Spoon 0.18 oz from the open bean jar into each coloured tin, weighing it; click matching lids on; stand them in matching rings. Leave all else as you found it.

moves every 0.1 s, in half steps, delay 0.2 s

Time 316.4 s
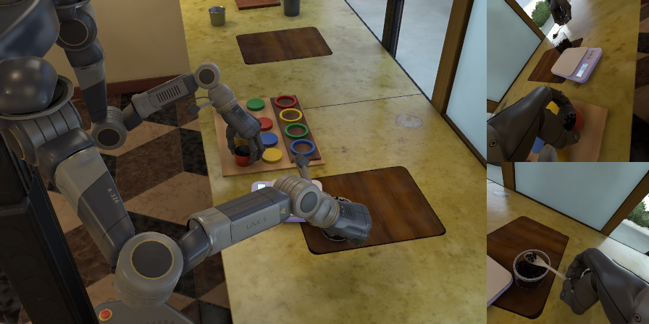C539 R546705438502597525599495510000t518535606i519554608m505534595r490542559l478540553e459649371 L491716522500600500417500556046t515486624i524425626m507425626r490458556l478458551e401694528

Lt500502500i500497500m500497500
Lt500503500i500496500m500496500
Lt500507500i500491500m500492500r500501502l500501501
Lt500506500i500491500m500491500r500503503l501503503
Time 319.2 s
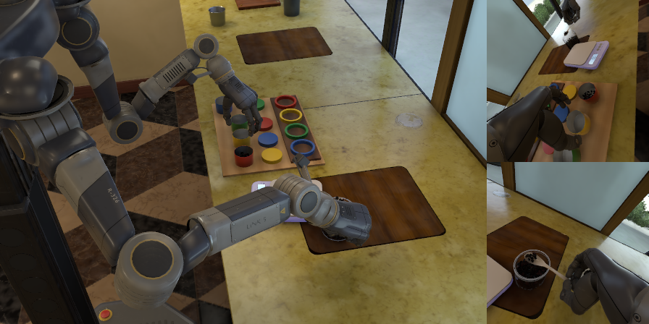C539 R546705438502597525599495510000t518535606i519554608m505534595r490542559l478540553e459649371 L489706542500600500418500558066t515494624i524413626m507413626r490460566l479460559e410693532

L498510501
L498522501
L498534501
L498540501
L497534499
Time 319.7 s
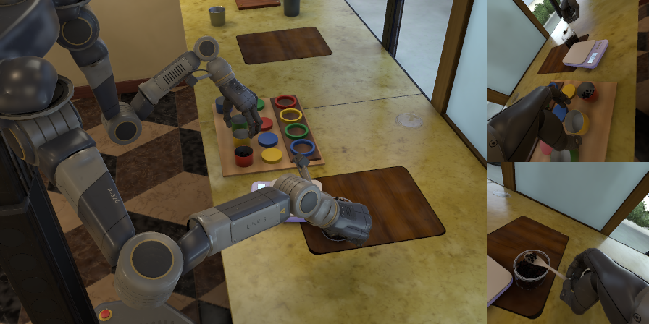C539 R546705438502597525599495510000t518535606i519554608m505534595r490542559l478540553e459649371 L489711542500600500418500558066t515494624i524413626m507413626r490460566l479460559e408693531

L497520499
L498508501
L498502501
hold
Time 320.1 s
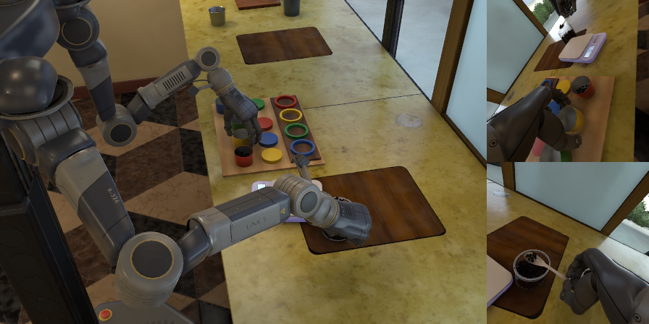C539 R546705438502597525599495510000t518535606i519554608m505534595r490542559l478540553e459649371 L489716542500600500418500558066t515494624i524413626m507413626r490460566l479460559e406693530

hold
Lt500494500i500505500m500505500
hold
Lm500505500
Lt500496500i500505500m500505500
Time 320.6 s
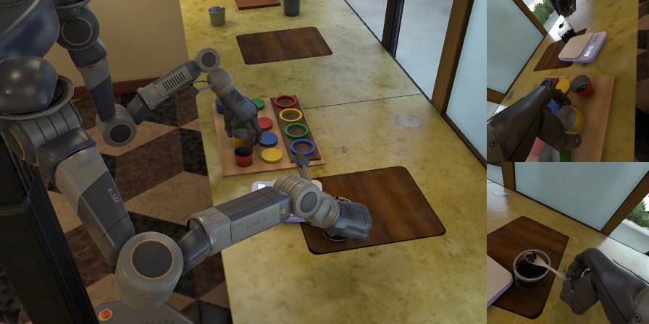C539 R546705438502597525599495510000t518535606i519554608m505534595r490542559l478540553e459649371 L489716542500600500418500558058t515490624i524417626m507417626r490460566l479460559e406693530

Lt500496500i500505500m500506500
Lt500496500i500505500m500506500
Lt500496500i500505500m500506500
Lt500501500i500505500m500500499
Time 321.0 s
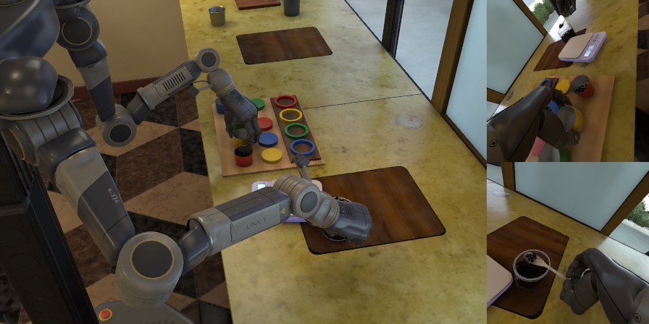C539 R546705438502597525599495510000t518535606i519554608m505534595r490542559l478540553e459649371 L489716542500600500418500558049t515486624i524423626m507423626r490460566l479460559e406693530

Li500506500
Lt500495500i500501500m500503499
Lt500489499i499502499m500506499r500500498l500500498
Lt501485498i499503499m500507499r500500497
L498494501i499505499r500500497l500500497
L498484501m500507498r500500497
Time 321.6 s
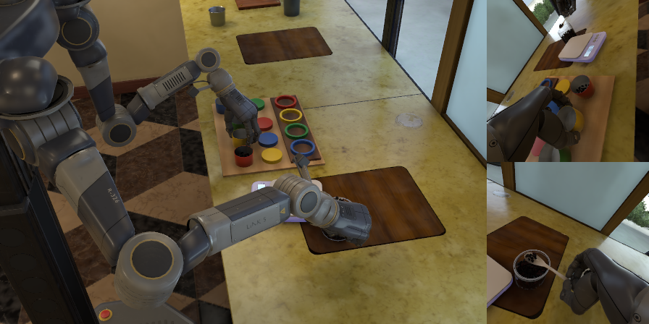C539 R546705438502597525599495510000t518535606i519554608m505534595r490542559l478540553e459649371 L489716542500600500418500558046t515486624i524425625m507424625r490460564l479460558e406693530

L499468498i499506499m499508498r500500497l501500498
L501450495t500488499r500500497l501499498
L510442478
L522450452498496501500r500500497l500500498
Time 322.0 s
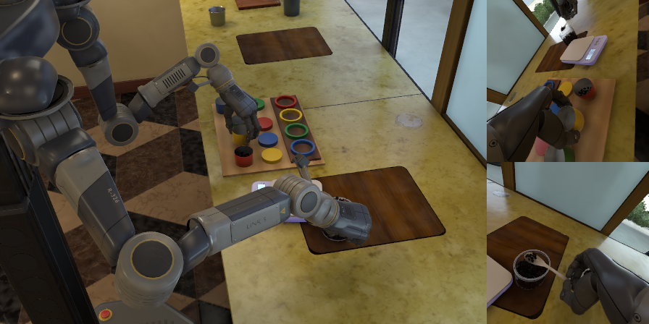C539 R546705438502597525599495510000t518535606i519554608m505534595r490542559l478540553e459649371 L489709542500600500418500558046t515485624i523425625m506424625r490460561l479460555e408693531

L536466424498492501500
L545482405500490500500r500499498l500500498
L550492393500488500500
L552496392499486498500
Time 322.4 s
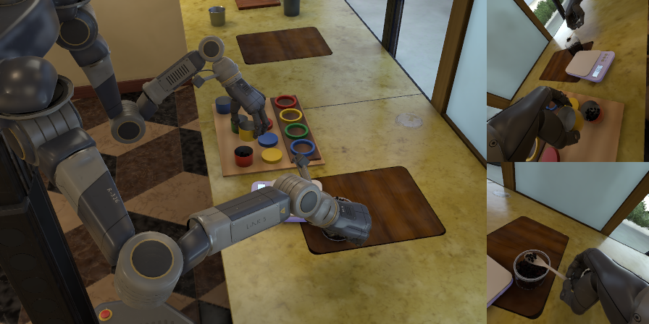C539 R546705438502597525599495510000t518535606i519554608m505534595r490542559l478540553e459649371 L497702526499600500415499553046t515486625i523425625m506424625r491460558l479460553e414692531

L552498392499486498500r499499499l500499499
L552500392499486498500
L553500394499486498500
L551500395499486498500r500499499l500499499
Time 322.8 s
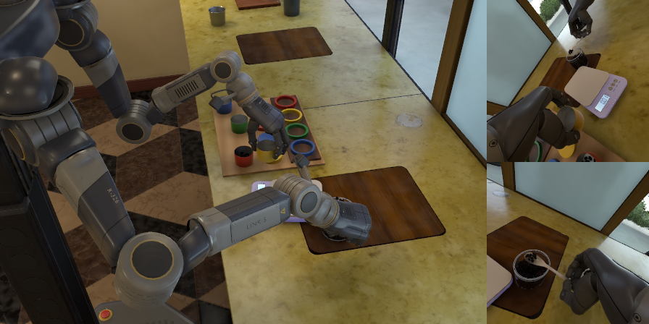C539 R546705438502597525599495510000t518535606i519554608m505534595r490542559l478540553e459649371 L509702502499600500410499544046t515485625i523425625m506424625r490459557l479459552e422690528

L548504401499488498500
L542516414499492498500
L530528438500494500500
L516538465
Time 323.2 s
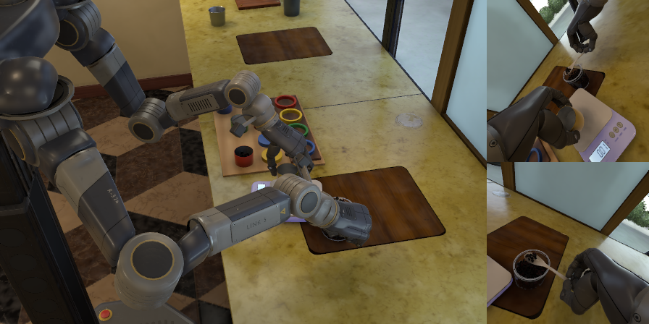C539 R546705438502597526599495510000t518535606i519554608m505534595r490542559l478540553e459649371 L520703480500600500407500537046t515485625i523425625m506424625r490458556l478458551e433684521

L505536485
L501524497
L499512503
Lt499487498m501507498r500499500
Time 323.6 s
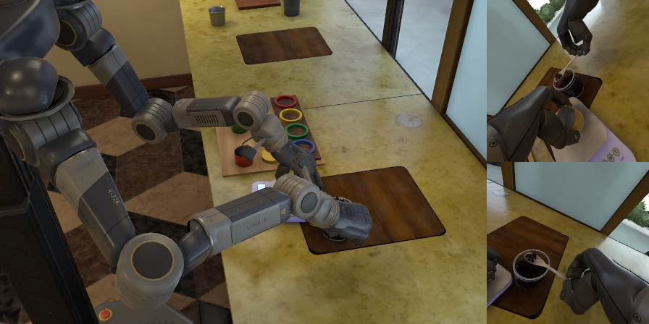C539 R546705438502597525599495510000t518535606i519554608m505534595r490542559l478540553e459649371 L523711474499600500406499535046t515485625i523425625m506424625r490458556l478458551e434684519

L497500502499500498500
hold
hold
hold
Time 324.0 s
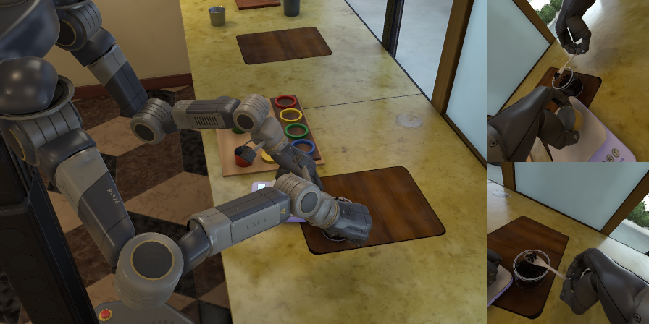C539 R546705438502597526599495510000t518535606i519554608m505534595r490542559l478540553e459649371 L523711474500600499406500535046t514485624i523425625m507424625r490457556l478458551e433684520

hold
L498498504
hold
L498498504
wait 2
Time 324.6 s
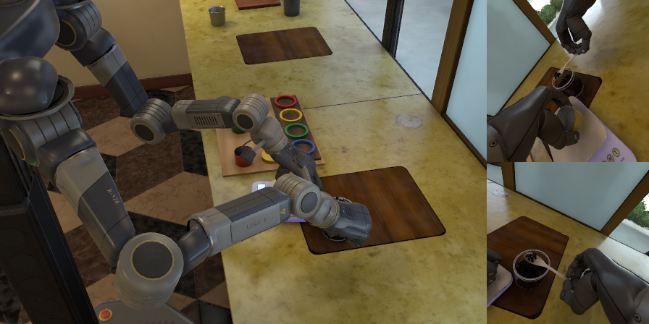C539 R546705438502597526599495510000t518535606i519554608m505534595r490542559l478540553e459649371 L523711475500600499406500535046t514485624i523425625m507424625r490457556l478458551e433684520

Lt501491499i500504500m500506499
Lt500497500i500501500m500502500
L498498501t500501500i500499500m500499500
Lt500502500i500498500m500498500
Lt500503500i500496500m500497500
